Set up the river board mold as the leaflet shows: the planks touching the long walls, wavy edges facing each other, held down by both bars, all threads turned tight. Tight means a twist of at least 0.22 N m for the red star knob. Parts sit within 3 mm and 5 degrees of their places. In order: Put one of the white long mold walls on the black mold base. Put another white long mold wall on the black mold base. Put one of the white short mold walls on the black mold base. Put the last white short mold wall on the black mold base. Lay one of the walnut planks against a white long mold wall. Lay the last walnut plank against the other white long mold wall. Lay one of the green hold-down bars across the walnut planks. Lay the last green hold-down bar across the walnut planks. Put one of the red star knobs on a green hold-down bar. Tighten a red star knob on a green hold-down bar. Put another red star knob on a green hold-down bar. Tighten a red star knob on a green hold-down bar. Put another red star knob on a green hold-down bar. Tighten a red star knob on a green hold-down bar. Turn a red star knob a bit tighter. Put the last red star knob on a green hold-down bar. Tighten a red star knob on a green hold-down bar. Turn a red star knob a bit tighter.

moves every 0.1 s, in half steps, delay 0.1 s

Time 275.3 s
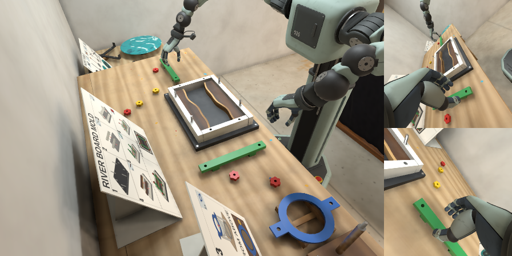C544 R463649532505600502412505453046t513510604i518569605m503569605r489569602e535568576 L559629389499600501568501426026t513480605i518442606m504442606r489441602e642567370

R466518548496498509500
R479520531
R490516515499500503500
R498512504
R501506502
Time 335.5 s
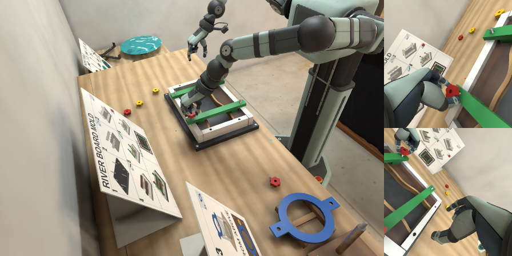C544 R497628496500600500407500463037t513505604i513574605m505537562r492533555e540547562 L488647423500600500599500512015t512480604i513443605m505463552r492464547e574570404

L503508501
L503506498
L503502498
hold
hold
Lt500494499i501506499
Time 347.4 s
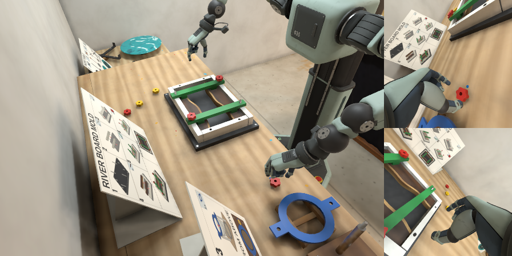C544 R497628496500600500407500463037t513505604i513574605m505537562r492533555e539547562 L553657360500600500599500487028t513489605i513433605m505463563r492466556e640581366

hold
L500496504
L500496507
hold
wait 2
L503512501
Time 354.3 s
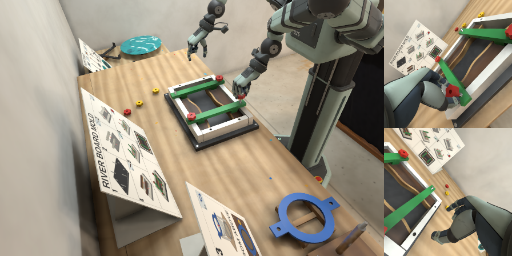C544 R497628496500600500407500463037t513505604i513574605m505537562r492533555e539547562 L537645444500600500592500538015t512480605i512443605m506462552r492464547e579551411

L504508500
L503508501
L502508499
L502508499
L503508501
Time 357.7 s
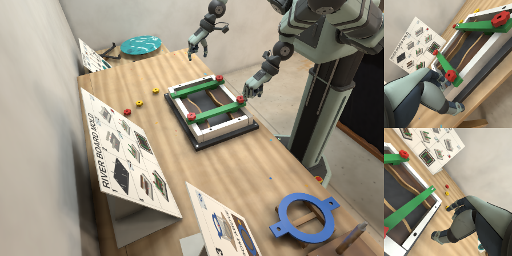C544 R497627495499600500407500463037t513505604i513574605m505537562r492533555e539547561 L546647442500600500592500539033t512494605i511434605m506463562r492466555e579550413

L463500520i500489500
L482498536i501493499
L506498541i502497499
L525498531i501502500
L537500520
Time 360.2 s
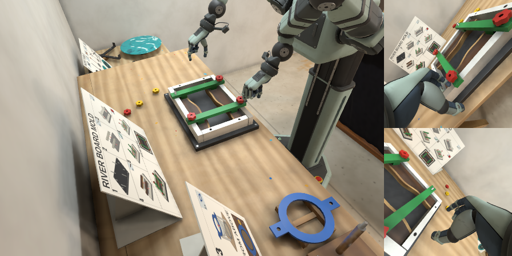C544 R498627495499600500407500463037t513505604i513574605m505537562r492533555e539547561 L545648442500600500592500539033t512494605i511435605m506463562r492466555e579549414

L469500530i500488499
L489498541
L516498539i502498500
L532498527i502501500
L543498510
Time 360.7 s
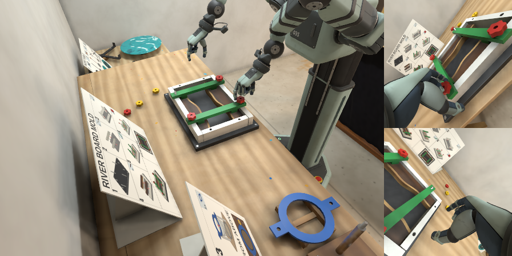C544 R497628496500600500407500463037t513505604i513574605m505537562r492533555e540547562 L543648451500600500592500538041t512495605i512418604m506463562r492466555e576549423

L543500491i501508501
L534500471i499509501
L517500458i496509501
L495502452i495504500
L475502461i497498500e506516448
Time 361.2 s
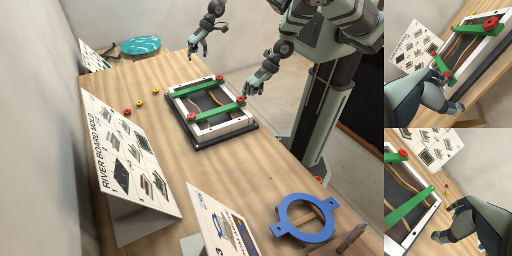C544 R497627496499600500407499463037t513505604i513574605m505537562r492533555e539547561 L549648446500600500593500538033t512495605i514434605m506463562r492466555e579547418

L460502479i497494500
L456502500i499490500
L465500523i500488500
L479498536i501492500
L494498525i502497500
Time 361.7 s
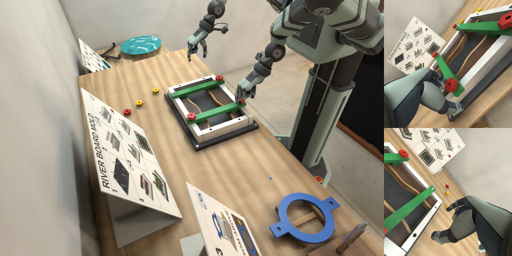C544 R497628496500600500407500463037t513505604i513574605m505537562r492533555e539547562 L540649446500600500592500539039t512494605i511423605m506463562r492466555e577550417

Li502501500
Li501503500
hold
Li500502500
Li500502500
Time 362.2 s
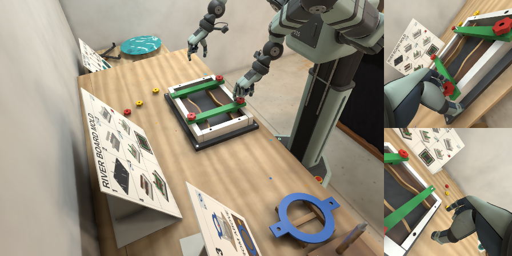C544 R497628496500600500407500463037t513505604i513574605m505537562r492533555e539547562 L540648447500600500592500538038t512495605i513425605m506463562r492466555e577550418

L509500511
L518500522
L530500519
L539500512i500505501
L541500494i499508501
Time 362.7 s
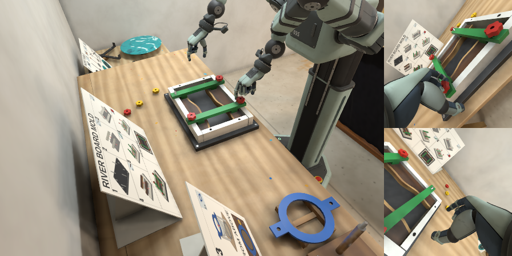C544 R497628496500600500407500463037t513505604i513574605m505537562r492533555e539547562 L544649451500600500592500538040t512495605i514421605m506463562r492466555e576549423

L536500479i498509501
L523500463i498508500
L505500458
L487500461i497498500
L471500471i497494500
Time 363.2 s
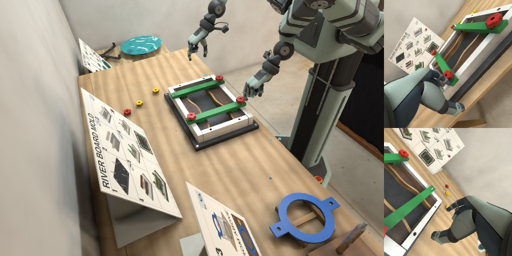C544 R497627496499600500407500463037t513505604i513574605m505537562r492533555e539547561 L548649444500600500592500538032t512494605i513436605m506463562r492466555e578548417

L474500483i497491500
Li499489500
Li500490499e498508489
Li501490499
Li501491499
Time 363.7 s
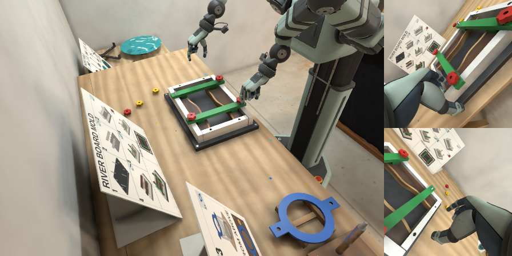C544 R497628496500600500407500463037t513505604i513574605m505537562r492533555e539547562 L545649442500600500592500539036t512494605i511429605m506463562r492466555e579550413

Li502492499
L500500500i502498500
L508500493t500499500i501503501
L513502483t501491500i501512501m500500499r500500499
L493500483500512500500t501482499i501521500m500500497r500500497
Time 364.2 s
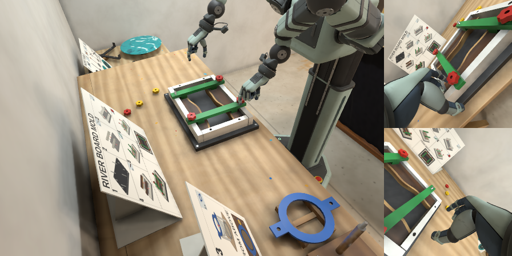C544 R497628496500600500407500463037t513505604i513574605m505537562r492533555e539547562 L546649441500600500592500538035t512493605i513426606m506463562r492466555e579550412

L464500486500526500500t502477496i502524497
L455500503500534500500t500504500i500499500m500500502r500500502
L463500524501536502500t499506501i499495501r500500503
L481496530501536502500t499512501i499487501m500500502
L496498516500536500500t499502500i499498500m500500501
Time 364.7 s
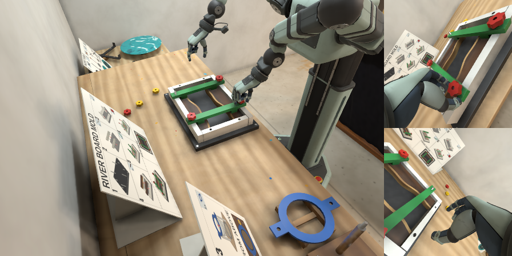C544 R497628496500600500407500463037t513505604i513574605m505537562r492533555e539547562 L537649443500600500599500511024t513486605i513435606m506463562r492466555e583554401

L502498503500534500500
L503500498501532502500t500499500i500502500
L503498498501522502500
hold
hold
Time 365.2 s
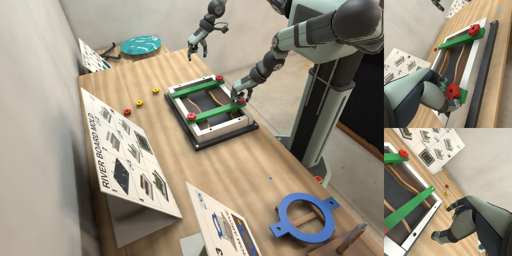C544 R497628496500600500407500463037t513505604i513574605m505537562r492533555e539547562 L537649443499600500599501488024t512486604i512435606m506463563r492466556e589558392

Lt500499500i500502500
L503500501t500496500i500505500
Lt500495500i500506500
Li500506500
Lt500496500i500506500
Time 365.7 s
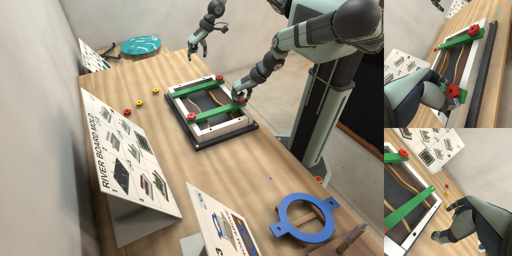C544 R497628496500600500407500463037t513505604i513574605m505537562r492533555e539547562 L537649443500600500599500488017t513482605i513441606m506463563r492466556e589558392

Lt500496500i500506500
Lt500493499i501509498m500500499r500500499
Lt501482495i503519494m500500497r500500498
Lt503472489i505528487r500500497
Lt503471489i505528487m500500497
Lt503470489i505529487m500500497r500500498
Lr500500498
Lm500500497r500500498
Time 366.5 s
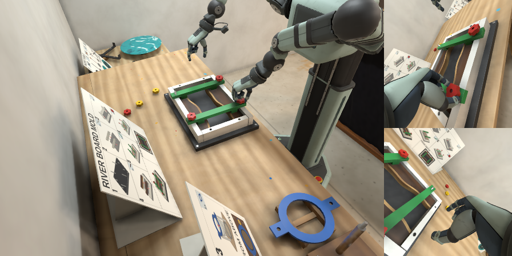C544 R497628496500600500407500463037t513505604i513574605m505537562r492533555e539547562 L537649443500600501599501488013t513480604i513444605m506463558r492466552e588558392

Lt503470488r500500498
hold
L503498501500512500500m500500498r500500498
L503498501499540498500e528526460
L503500501500564500500
L503498501501574502500m500499498r500499498
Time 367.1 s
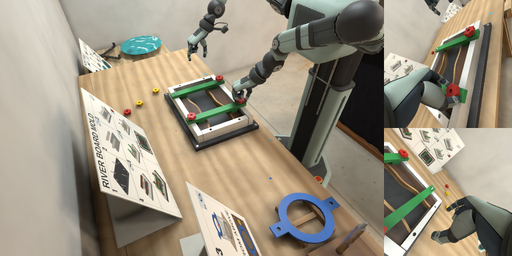C544 R497628496500600500407500463037t513505604i513574605m505537562r492533555e540547562 L537649443501600500595499469013t513479604i512444605m506463554r492466549e593562386

L504498500500576500500
L503500501500576500500
L504500502500576500500t499472489i506530486r500499499
L505498501500576500500
L505498501500576500500
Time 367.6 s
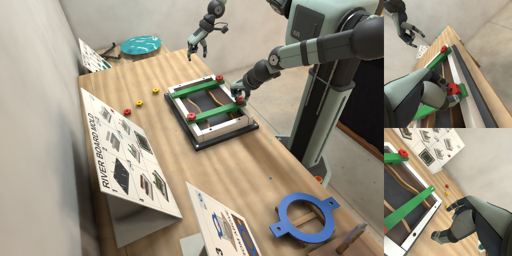C544 R497628496500600500407500463037t513505604i513574605m505537562r492533555e540547562 L536649443500600500554500416013t517479604i512443605m506462553r492465547e595564383

L505500501500578500500e462500530
L507498500500570500500t495472489
L507498500499550498500t492472489
L509498499499534498500
L504498500500498500500
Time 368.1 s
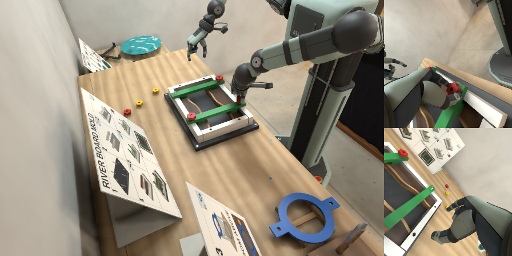C544 R497628496500600500407500463037t513505604i513574605m505537562r492533555e540547562 L536649443500600501500501400013t521478604i512443606m506462553r492464547e587563390

Lt490473489i506531486
hold
Lt490473489
hold
hold
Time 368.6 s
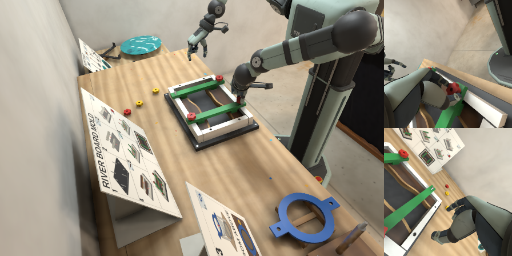C544 R497628496500600500407500463037t513505604i513574605m505537562r492533555e540547562 L536649443499600501504501400013t519478604i512443606m506462553r492464547e588564389

L504498500500512500500t489473489i506532485
L504498500500524500500
L504498500498532501500
L503498501500494500500t487473489
hold
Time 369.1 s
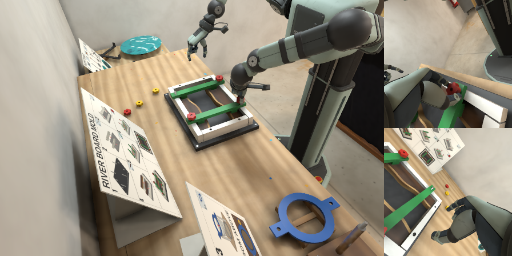C544 R497628496500600500407500463037t513505604i513574605m505537562r492533555e540547562 L536649443499600501491501400013t520478604i512443606m506462553r492464547e586563391

L503498498
hold
hold
L502498499500488500500t493481494i504522492
L502498499500474500500t497495499i501505499
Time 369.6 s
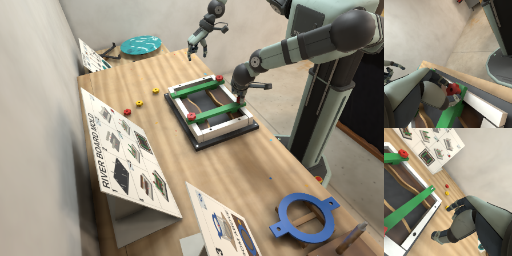C544 R497628496500600500407500463037t513505604i513574605m505537562r492533555e540547562 L536649443500600501501501400013t517479604i512443606m506462553r492464547e588564389

L502498499500472500500t500501500i500499500
L502498499500474500500
L500500500500482500500i500499500
L501500502500490500500t500501500
Lt500503500i500497500
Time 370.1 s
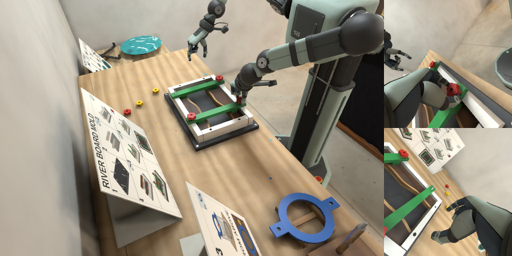C544 R497628496500600500407500463037t513505604i513574605m505537562r492533555e540547562 L536649443500600501524501403017t517481605i512440606m506462553r492464547e591564386

L503498501t498507500i500494500m500501504r500501503
Lt497506500m500500505r500501504
Lt497503500m500500505r500501504
Li501500500m499500505r500501505
L503498501m499501504r500501505
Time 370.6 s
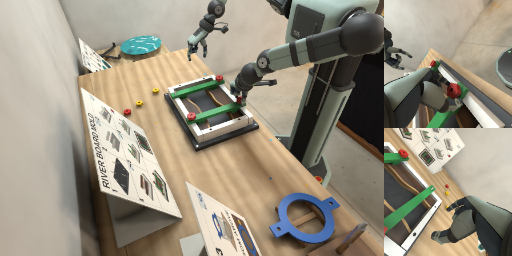C544 R497628496500600500407500463037t513505604i513574605m505537562r492533555e540547562 L536649443500600501524501403026t514487605i512435606m506463558r492466551e591564386

L503488501t499502500i500498500m500501504
L503476501
L503462501m500500501
L503452501
L502450499
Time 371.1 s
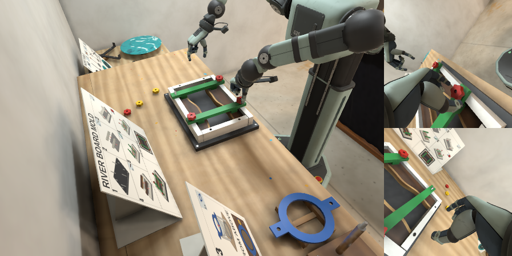C544 R497628496500600500407500463037t513505604i513574605m505537562r492533555e540547562 L536643443500600501524501403027t513488605i512433606m505464562r492466555e594560386

L502454499e512488497
L503470501e508494498
hold
hold
hold
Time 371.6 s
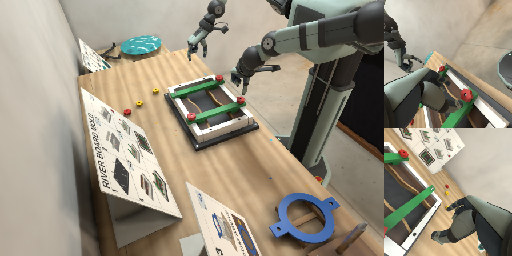C544 R497628496500600500407500463037t513505604i513574605m505537562r492533555e540547562 L536636443500600501524501403028t513489605i512433606m505464562r492466555e596558386

hold
hold
hold
L501498502
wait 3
B502499500
B509497500
B520494500
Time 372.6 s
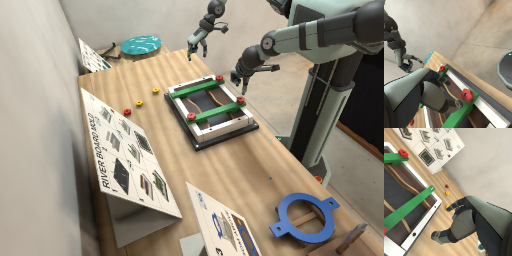C544 R496627496499600500407499463037t513505604i513574605m505537562r492533555e538547562 L535635443499600501524501403028t513489605i512433606m505464562r492466555e594558386

B530491500
B538489500
B545487500
B548486500
B549485500
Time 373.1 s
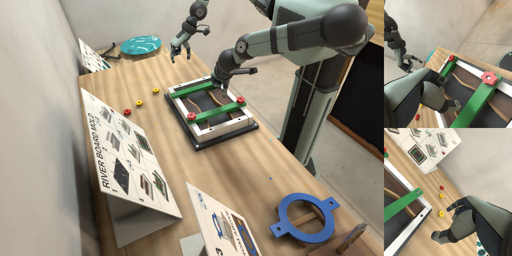C544 R474628494500600500407500463037t513505604i513574605m505537562r492533555e516547559 L512636441500600501524501403028t513489605i512433606m505464562r492466555e572558384

B547486499
B543487499
B537489500
B529491500
B520494500
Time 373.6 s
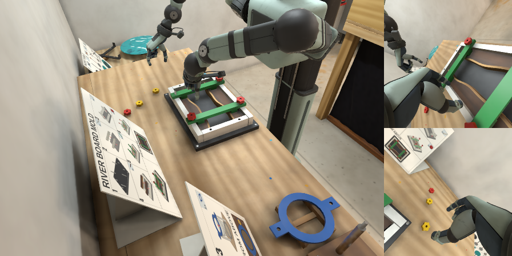C544 R451628492500600500407500463037t513505604i513574605m505537562r492533555e494547558 L490636439500600501524501403028t513489605i512433606m505464562r492466555e550558382

B509497500
hold
hold
hold
hold
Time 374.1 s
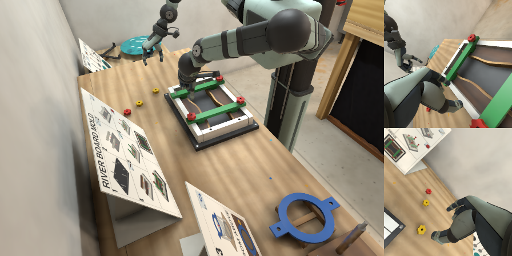C544 R450627492499600500407499463037t513505604i513574605m505537562r492533555e492547558 L489635439499600501524501403028t513489605i512433606m505464562r492466555e548558382

hold
hold
hold
hold
hold
